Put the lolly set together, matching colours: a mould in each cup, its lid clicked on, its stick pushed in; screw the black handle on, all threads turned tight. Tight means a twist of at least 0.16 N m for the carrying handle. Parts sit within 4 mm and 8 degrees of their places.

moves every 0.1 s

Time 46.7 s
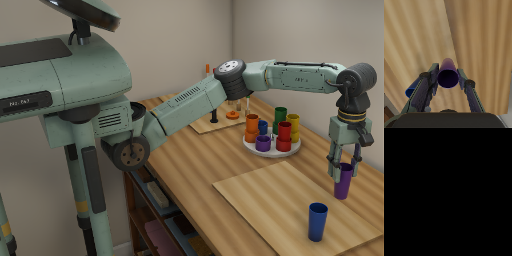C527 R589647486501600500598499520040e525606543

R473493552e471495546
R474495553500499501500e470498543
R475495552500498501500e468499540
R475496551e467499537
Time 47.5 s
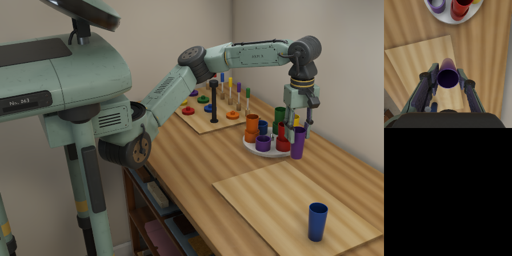C527 R569643530501600500597499524040e498606577

R475495552500498501500e462501523
R474495553e461502521
R474495552500499500500e462503519
R474496551501499500500
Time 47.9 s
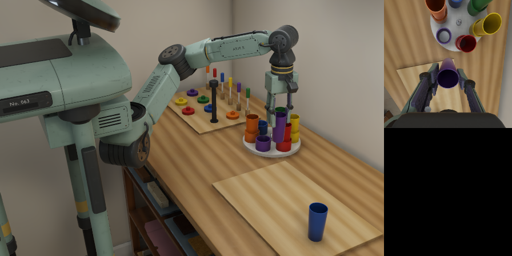C527 R559641552501600499597499525040e482607587

R476499548
R478504545500498501500
R486510530
R493514515
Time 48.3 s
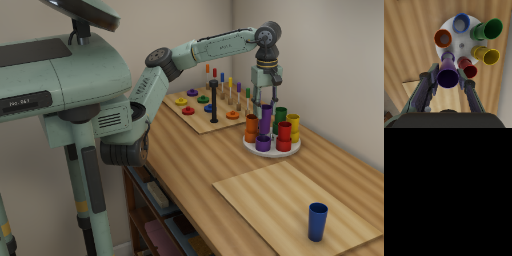C527 R552643568500600499596500527040e471611593

R498512504
R500507501
hold
hold
hold
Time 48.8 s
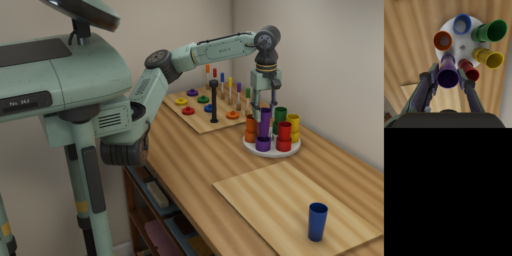C527 R552646568500600500596500527040e470613593

R501509500e498499500
R501519500e495497500
R500525500e493496500
R500525500e494499501
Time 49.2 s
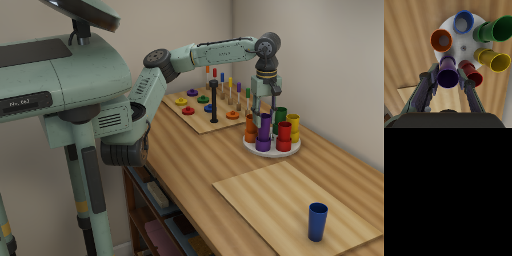C527 R553652568500600500596500527040e468612593

R500521500e498504502
R500515500e499508503
R500507500
hold
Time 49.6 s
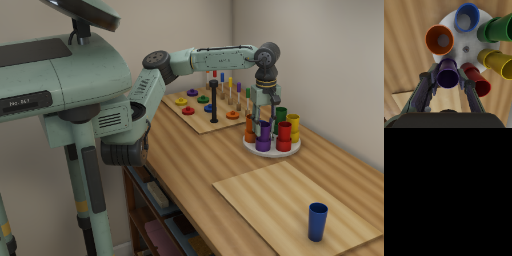C527 R552659568500600500596500527040e467614594

hold
R500501500501500500512
hold
R500500500
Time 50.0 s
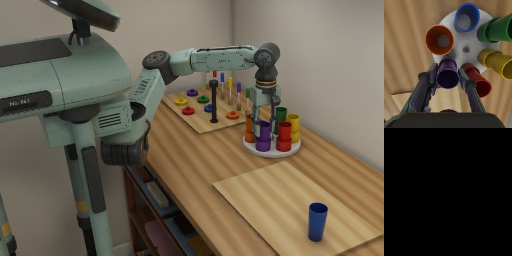C527 R552659568500600500596500527047e467614594

hold
hold
hold
R500492500500500500506
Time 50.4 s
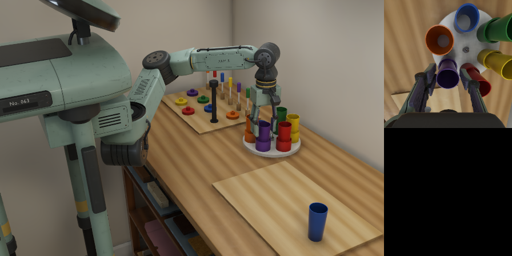C527 R552659568500600500596500527052e467614594

R500478500
R501467497
R501463493500501500500e506481492
R504466482500502500500e509480490
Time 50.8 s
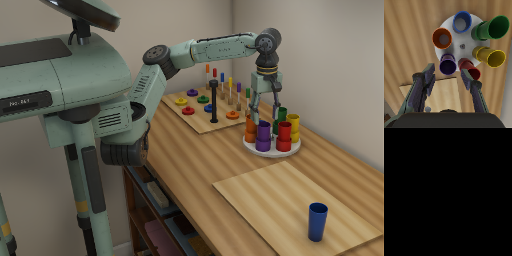C527 R553645566500600500596500526058e469608592

R506475468500504500500e515483489
R508484455500505500500e521487489
R509492449500506500500e524490489
R510496446499506500500e527492487
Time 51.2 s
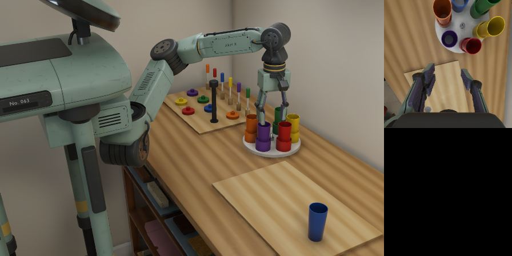C527 R555639548500600501598500519058e476602587

R510499447499506500500e528493486
R510500445500506500500e530493484
R510500445500506500500e531492481
R510500445500507500500e531493479
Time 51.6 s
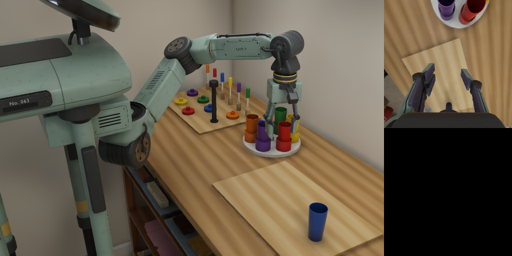C527 R559639525500600501599500511058e488599580

R510499446499507500500e531494477
R510499446499506500500e531494475
R510499447499506500500e531494473
R510499447500506500500e535503473
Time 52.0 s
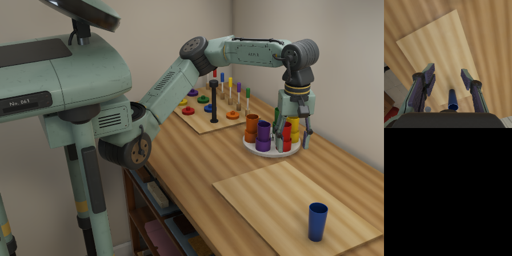C527 R562638503500600500600500502058e501596569

R510499446500506500500e539510470
R510500446499506499500
R510499446499506499500
R510500446500507500500
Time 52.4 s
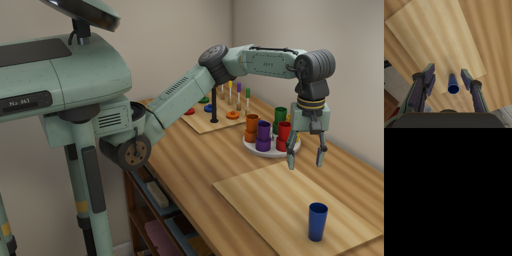C527 R565638480500600500600500493058e515599555

R510502445500506500500
R509508449500506499500e521501462
R507515458499505499500e517504469
R506519470
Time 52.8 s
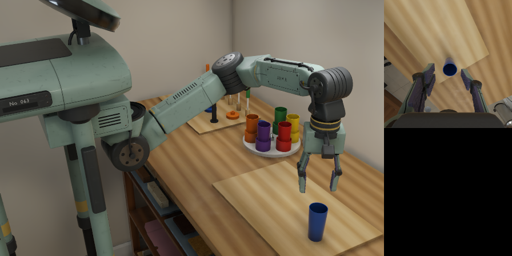C527 R568642460500600501599500485058e524599538

R504520485499502500500
R501516495
R500509499
R500504500
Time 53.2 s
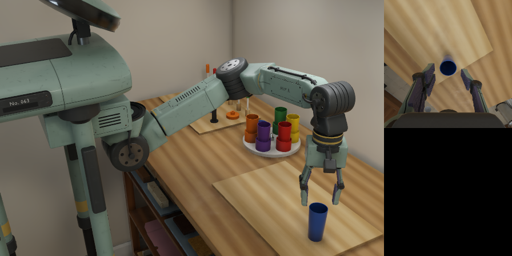C527 R568648458500600500599500484058e526603536

hold
hold
hold
R500514501
R501527501
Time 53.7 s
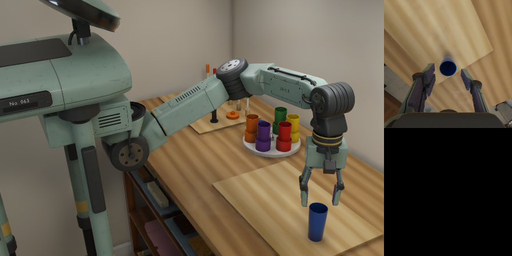C527 R568650458500600500599500484058e526604537

R501530501e503510504
R500524500
R499513500500500499500
hold
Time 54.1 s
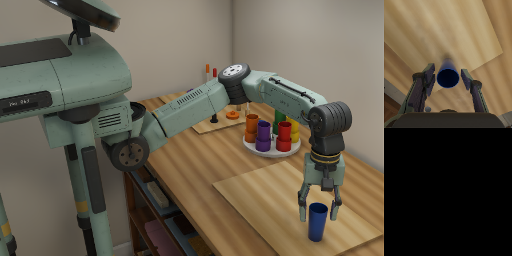C527 R568660458500600500599500484058e527608538

hold
R500500500500500500479
hold
hold
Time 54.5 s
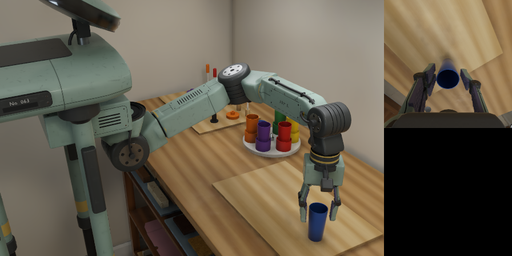C527 R568660458500600500599500484053e527607538

hold
hold
hold
hold
hold
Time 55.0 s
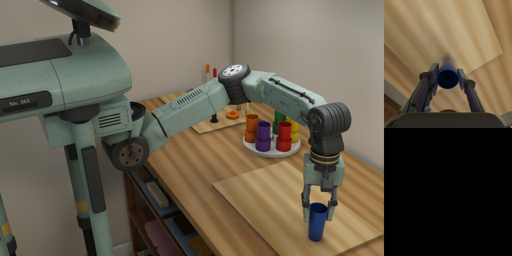C527 R568660458500600500599500484040e527607538

R500487502
R499474507500499500500
R497469520500498500500
R495473534500497500500
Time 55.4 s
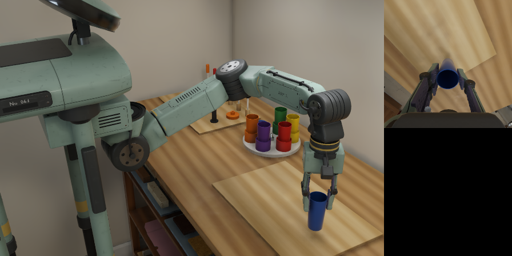C527 R568652462500600500599500485040e525604540

R494479546500496500500e478489532
R493484552500495500500e475491536
R492488554500495501500e474495537
R492489554500495501500e473498536
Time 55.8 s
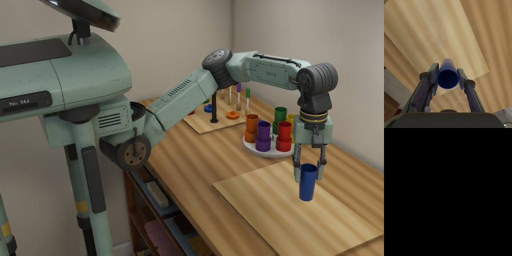C527 R566644482501600500600499491040e516601555

R493491554501495500500e472500533
R493491554501495500500e472501530
R492491555500495501500e470501529
R492490555500495501500
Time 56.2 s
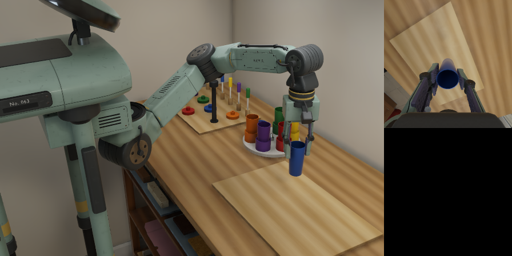C527 R564640505501600500600499499040e504601569

R493491553500495500500
R493491554501495500500
R492491554501495501500e472501519
R492490554501495501500e472499516
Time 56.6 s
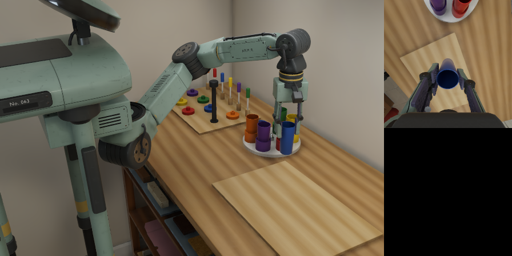C527 R561637527500600500600500506040e493603579

R493490554501495500500e473501515
R493491554500495500500e476502513
R493491555500495500500
R492491555501495500500
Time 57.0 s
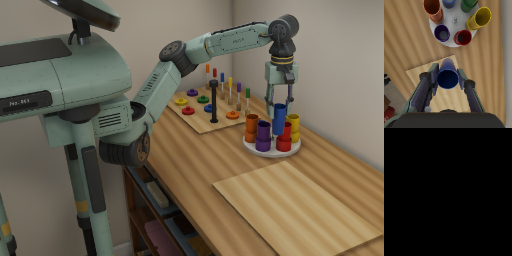C527 R559633550500600499599500513040e482603585

R492492554501495500500
R492494555501495500500e483501506
R492497555500495500500e484500505
R492500555501495500500
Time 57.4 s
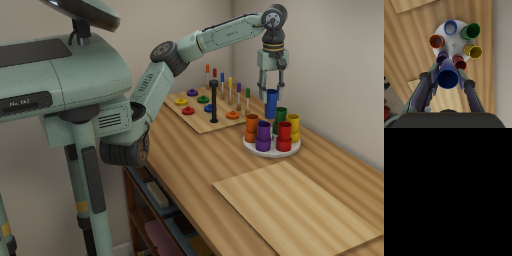C527 R557630572500600499598500520040e475605589

R493506554501495500500
R494514550501496500500
R495524542500496500500e490511507
R496531531e487504505
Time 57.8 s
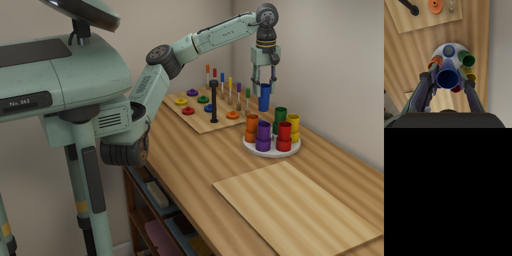C527 R555635593500600499597500526040e471608592

R497530518501498500500e488503504
R499522507e493504503
R500513501
R500507500
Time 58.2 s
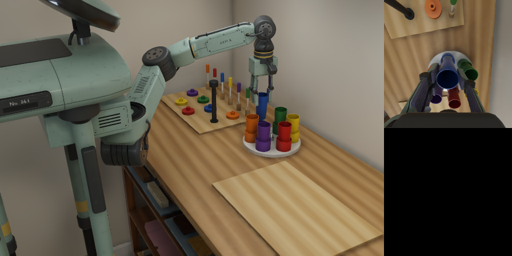C527 R554645598500600500596500527040e468610593

hold
R500501500
hold
hold
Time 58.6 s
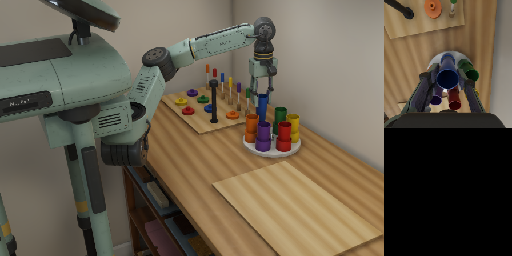C527 R554646598500600500596500528040e468610593

R500509499
R500518499
R501525499
R500526500
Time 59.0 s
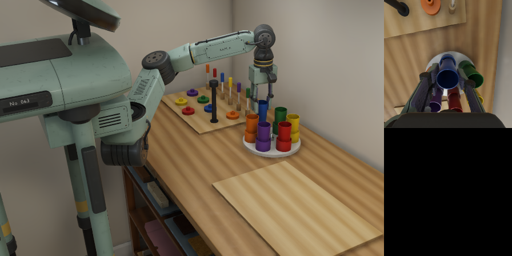C527 R554653597500600500596500527040e467614594

R500522500e497509503
R500514500e498505502
R500507499e499502501
hold
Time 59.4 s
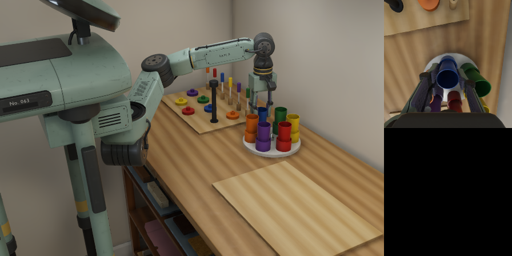C527 R554659597500600500596500528040e466617596

hold
R500501500500500500512
hold
hold
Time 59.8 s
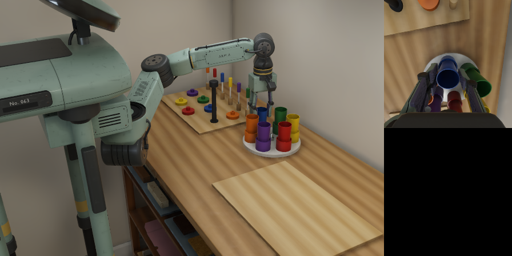C527 R554659597500600500596499528049e466617596

hold
R500497500
R500485500
R500471501
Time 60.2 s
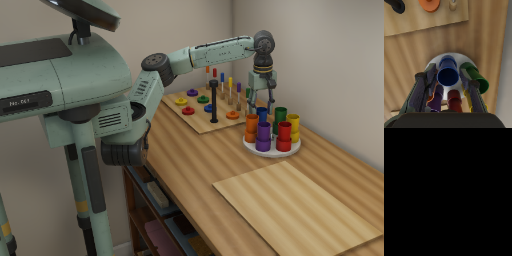C527 R554655598501600500596499528052e466616595

R497462502
R491463506500500501478e498481494
R479473515e486485497
R469484524e476493501
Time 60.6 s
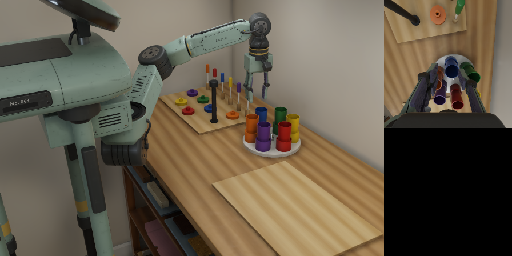C527 R549642602500600500596500528040e465609593

R465494534e472501503
R466500540e475503503
R470506546e481506503
R475509548500501500500e489507503
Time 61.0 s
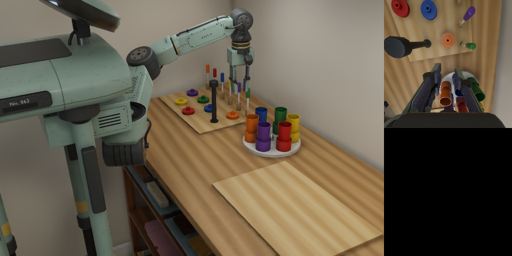C527 R536642619500600500596500527030e455610595

R483516544e496510504
R489523538e499512504
R495532524
R498538511
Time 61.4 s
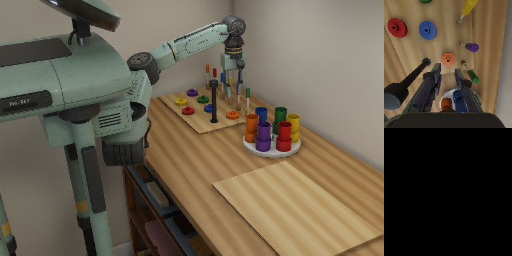C527 R532653633500600500596500527030e453615597

R500533503
R501524501
R501513499
R500507499
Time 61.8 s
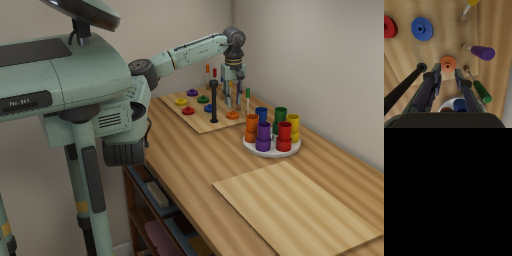C527 R533662633500600500596500527030e452621598

hold
hold
hold
R500512501e497502500
R500523501
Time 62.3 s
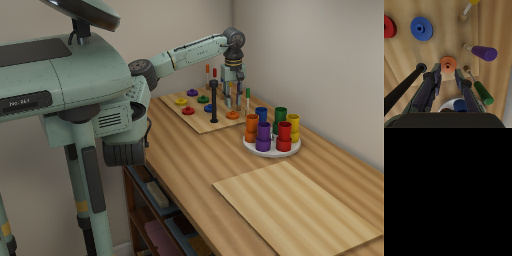C527 R533664633500600500596500527030e451622599

R500527501
R500520500
R500512500
R500504500
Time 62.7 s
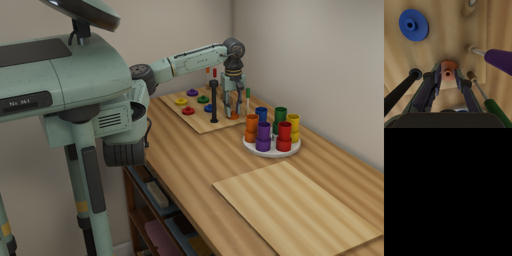C527 R532672633500600500596500527030e450626599

hold
R500502500500500500490
R500502500500500500490
R500502500500500500490
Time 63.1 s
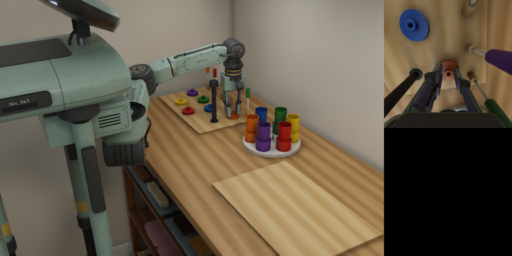C527 R532672633500600500596500527023e450626599

R501502501500500500480
hold
hold
hold
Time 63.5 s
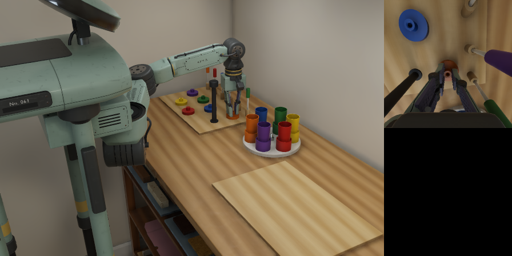C527 R532672633500600500596500527015e450626599

hold
hold
hold
R500488500
R501474498
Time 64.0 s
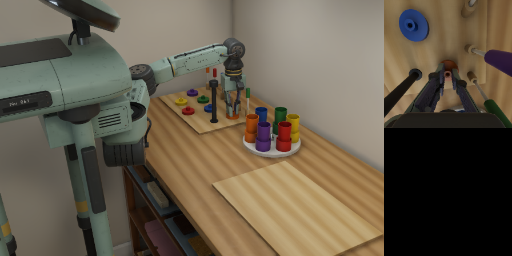C527 R532671633500600500596500527014e450626599

R503463489e502480496
R506463479e504479496
R509465469e502479495
R512469461
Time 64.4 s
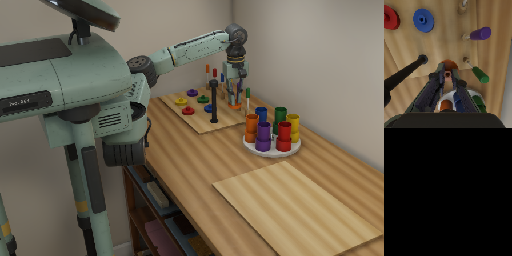C527 R534656626500600501596500527014e451617598

R513474456
R513477454
R513479454e508487496
R514478453e509483494
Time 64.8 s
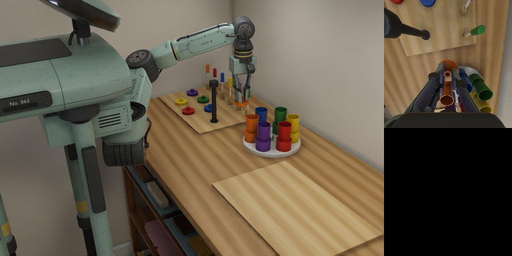C527 R539646607500600501596500527014e454612596

R514479454
R514481454
R511489460
R509497469
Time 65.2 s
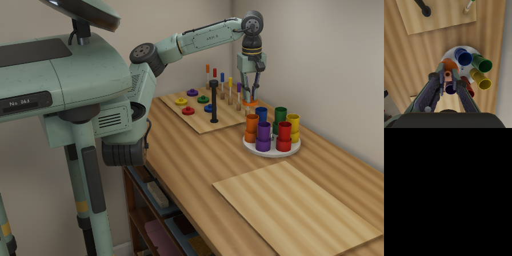C527 R544638588500600501596500527014e459607593

R505505482e504499499
R503509492e500500500
R501508499e498503501
R500505500
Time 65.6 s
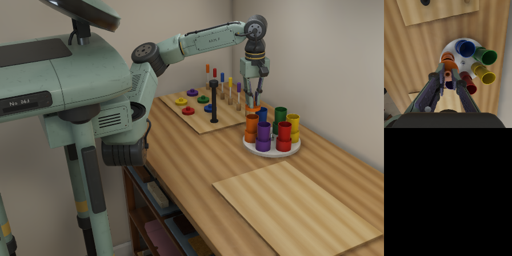C527 R545641583500600500596500527014e460607593

hold
hold
hold
R500510500
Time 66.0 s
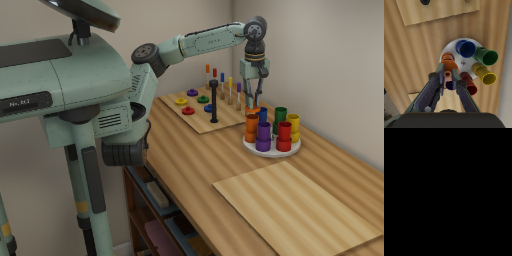C527 R545642583500600500596500527014e459607593

R500519500
R500520501
R500514501
R499511500
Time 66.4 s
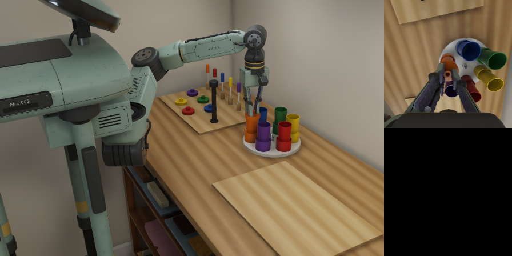C527 R545649583500600500596500527014e459611595

R499511500
R500512500
R500514500
R500515500
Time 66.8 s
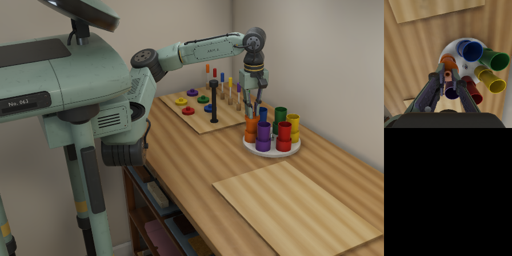C527 R545650583501600501596499527014e458612595

hold
hold
R500501501e499497499
R500489501e500491497
R500481500e502488496
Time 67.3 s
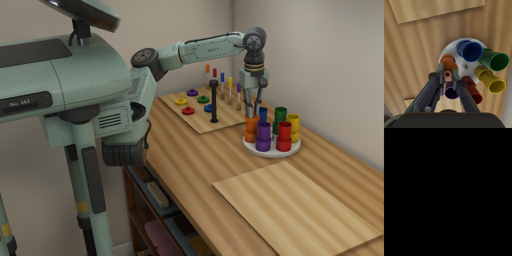C527 R545649583500600500596500527014e458611595

R500477499
R500485500
R500493500
R500497500
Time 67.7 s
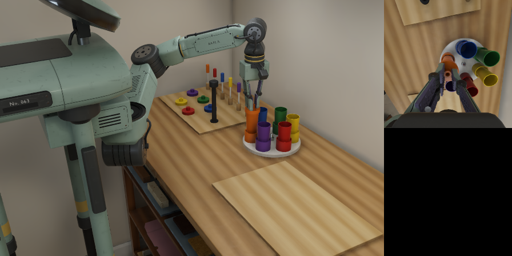C527 R545643583500600500596500527014e459608594

hold
hold
hold
R500511500
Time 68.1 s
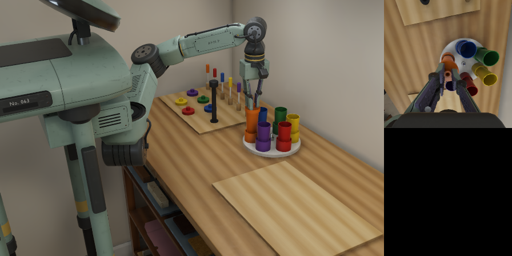C527 R545642583500600500596500527014e459608594

R500521500
R500522500
R500515500500499500512
R500507500
